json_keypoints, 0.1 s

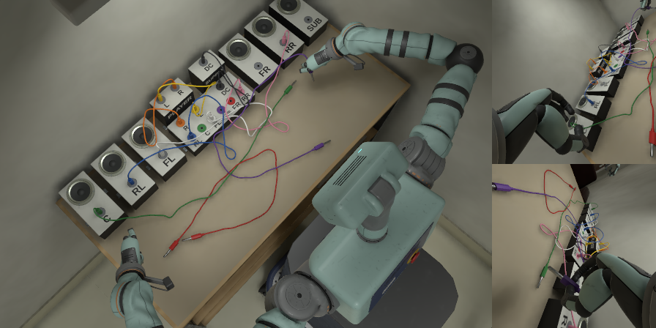R 528 -354 127, 39 -14 -91, 33 94 0, 3, tips 16 27 91, 15 48 92, 5 38 53. L 474 388 232, 23 -12 -97, -85 46 -26, 12, tips 14 -22 90, 14 -57 91, 6 -36 62. Base. Camera 132 350 1421, 23 -24 -94, -73 -68 0
{"right": {"points": [481.7, -337.8, 235.9, 524.5, -365.2, 126.6, 532.1, -343.6, 126.6], "thumb": [15.5, 27.3, 90.5], "index": [15.3, 47.8, 91.8], "middle": [5.4, 37.6, 53.0]}, "left": {"points": [446.5, 402.8, 348.0, 460.6, 395.4, 227.9, 487.9, 380.5, 236.4], "thumb": [14.1, -21.8, 90.1], "index": [14.4, -57.1, 91.2], "middle": [5.6, -36.2, 62.1]}, "base": [0.0, 0.0, 0.000]}

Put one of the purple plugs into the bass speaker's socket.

{"right": {"points": [487.4, -356.8, 233.3, 539.3, -393.3, 130.9, 548.1, -375.3, 130.9], "thumb": [16.5, 42.3, 82.5], "index": [18.4, 33.8, 82.8], "middle": [5.4, 37.6, 52.9]}, "left": {"points": [446.6, 403.0, 347.9, 460.6, 395.5, 227.9, 487.9, 380.6, 236.3], "thumb": [14.1, -21.7, 90.1], "middle": [5.6, -36.2, 62.2]}, "base": [-0.1, 0.0, 0.000]}
